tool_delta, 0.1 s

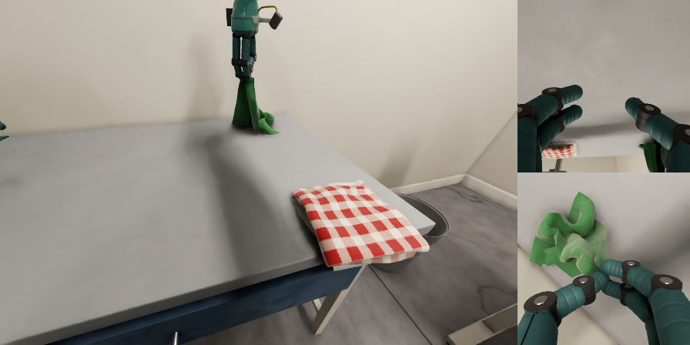R -33 48 533, -4 99 15, -32 13 -94, 0, tips 0 -4 141, 12 6 144, -12 4 144. L -380 81 216, 35 92 19, -28 -9 96, 43, tips 0 31 145, 12 -29 146, -12 -30 147. Base. Head -14 34. Camera 982, 0 56 83, 100 0 0

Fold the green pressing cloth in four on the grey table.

R499501494501499498500t500517490i500484492m500486493 L499500500500499500499t500500500i500500500m500500500 B500500500 E500500
